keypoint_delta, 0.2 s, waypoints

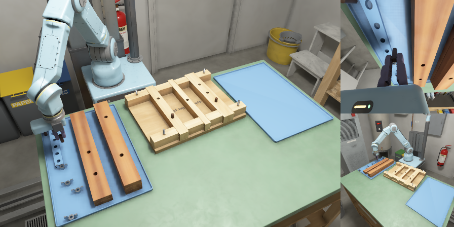R -385 739 659, 0 100 0, 90 0 44, 11. Base. Camera 821, 0 69 72, 100 0 0

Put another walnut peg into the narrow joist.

R518458508505499503497499499 B500500500
